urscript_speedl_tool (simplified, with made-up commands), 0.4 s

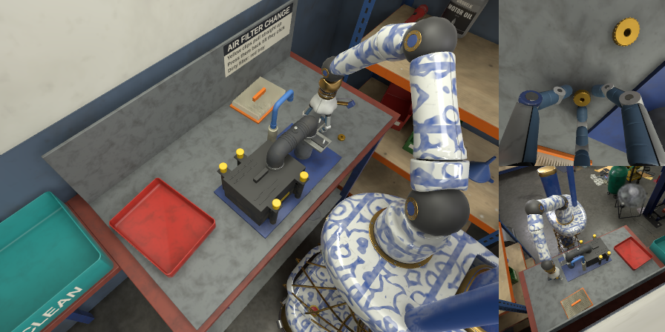R 262 879 744, 0 100 -1, -63 0 -78, 35, tips 0 -25 146, 22 13 146, -22 13 146. Base. Camera 1725, 1 85 53, 100 -1 0

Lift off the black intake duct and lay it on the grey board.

speedl(in_tool([0.000, 0.000, -0.049, 0.00, 0.00, 0.00]), a=5)
rq_move(209)
set_thumb([0.000, 0.016, -0.006])
set_index([-0.019, -0.012, -0.006])
set_middle([0.018, -0.010, -0.008])
set_base([0.000, 0.000, 0.000])
